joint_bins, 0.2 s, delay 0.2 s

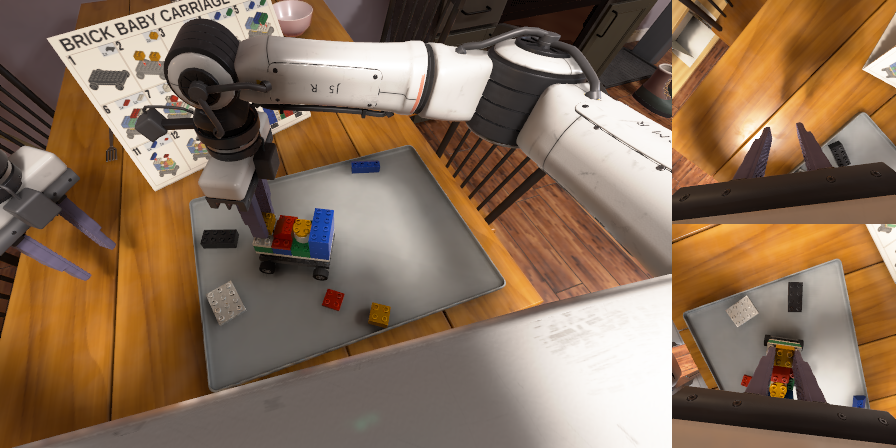R joints 80 7 -83 86 -100 95 9, 437 32 871, 0 0 -100, 93 -36 0, 30. L joints 110 57 -122 107 -84 73 105, 438 295 866, 0 0 -100, 85 -53 0, 44. Torso joints 333. Base. Head -14 57. Camera 138 -17 1289, 53 -13 -84, -24 -97 0

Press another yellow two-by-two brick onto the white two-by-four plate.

128 128 128 128 128 128 128 0 128 128 128 128 128 128 128 88 128 128 128 128 128 128
